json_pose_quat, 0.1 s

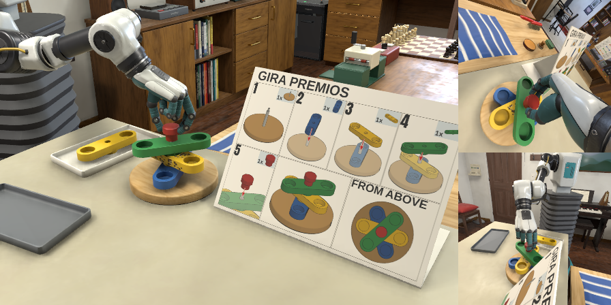R 615 -396 139, -1 -1 -100, 100 7 -1, 29, tips 16 24 124, 24 68 125, 6 69 125, -10 41 57, -21 41 52. Base. Camera 885 -1313 544, -14 89 -44, 99 15 0
{"arm": {"position": [0.615, -0.396, 0.139], "rotation": [0.001, 0.682, 0.731, -0.005], "gripper": 0.029, "thumb": [0.016, 0.024, 0.124], "index": [0.024, 0.068, 0.125], "middle": [0.006, 0.069, 0.125], "ring": [-0.010, 0.041, 0.057], "little": [-0.021, 0.041, 0.052]}, "base": [0.000, 0.000, 0.000]}

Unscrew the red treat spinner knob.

{"arm": {"position": [0.616, -0.396, 0.139], "rotation": [-0.002, 0.519, 0.855, -0.002], "gripper": 0.014, "thumb": [0.016, 0.044, 0.119], "index": [0.023, 0.058, 0.123], "middle": [0.006, 0.060, 0.122]}}
